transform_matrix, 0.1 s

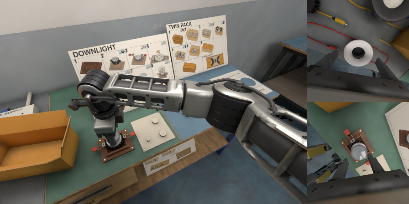R 355 168 895, 2 2 -100, 98 21 2, 58. L 70 589 871, 0 0 -100, 67 -74 0, 110. Base. Head 6 46. Camera 120 9 1305, 69 7 -72, 11 -99 0
right matrix: -0.215 0.976 0.021 0.355 0.977 0.214 0.016 0.168 0.011 0.024 -1.000 0.895; gripper: 0.058
left matrix: 0.741 0.672 -0.002 0.070 0.672 -0.741 -0.003 0.589 -0.003 0.001 -1.000 0.871; gripper: 0.110
base: 0.000 0.000 0.000
head: 0.106 0.802

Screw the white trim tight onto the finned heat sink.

right matrix: -0.216 0.973 0.077 0.340 0.975 0.211 0.075 0.130 0.057 0.091 -0.994 0.910
left matrix: 0.741 0.672 -0.001 0.071 0.672 -0.741 -0.002 0.588 -0.003 0.001 -1.000 0.855
head: 0.105 0.802
